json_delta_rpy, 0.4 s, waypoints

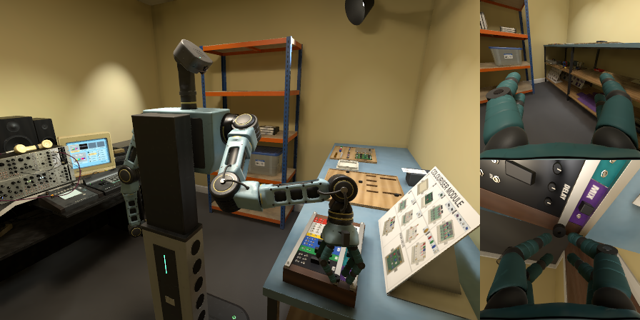R -164 -597 943, -24 -8 -97, 33 -94 0, 22, tips 18 -19 131, 19 19 131, -19 19 131, -19 -19 131. L 204 261 732, 83 -54 10, -55 -84 4, 112, tips 19 66 131, 19 -66 131, -19 -66 131, -19 66 131. Base. Camera -730 -601 1401, 86 42 -28, 44 -90 -2

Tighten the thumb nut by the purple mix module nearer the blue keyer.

{"right": {"position": {"x": 11.4, "y": -10.4, "z": -0.9}, "rotation": {"roll": 0.1, "pitch": -0.1, "yaw": 58.7}, "index": {"index_x": 0.0, "index_y": -0.7, "index_z": -0.1}, "middle": {"middle_x": 0.0, "middle_y": -0.5, "middle_z": -0.5}, "ring": {"ring_x": 0.0, "ring_y": -0.2, "ring_z": 0.1}}, "left": {"position": {"x": 0.0, "y": -0.2, "z": 0.1}}, "base": {"forward": 0.1, "left": -0.1, "turn_left": 0.0}}
